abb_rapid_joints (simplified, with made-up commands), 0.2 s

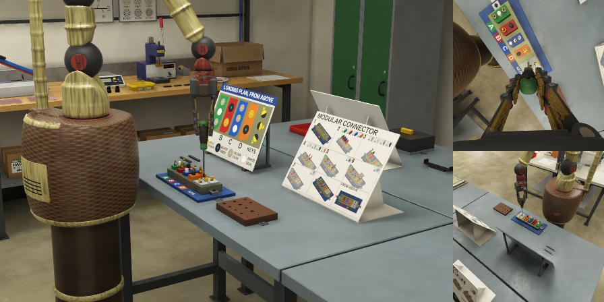R joints 48 -1 38 112 0 31 84, 303 -306 228, 0 0 -100, 74 -67 -1, 31. Torso joints 403. Base. Camera -1179 -1857 725, 69 67 -26, 70 -72 0
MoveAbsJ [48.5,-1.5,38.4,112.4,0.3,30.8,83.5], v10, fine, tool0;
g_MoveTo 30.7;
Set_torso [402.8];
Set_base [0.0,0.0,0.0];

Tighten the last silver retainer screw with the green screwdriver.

MoveAbsJ [48.5,-1.6,38.5,112.6,-0.1,30.7,53.8], v10, fine, tool0;
g_MoveTo 0.0;
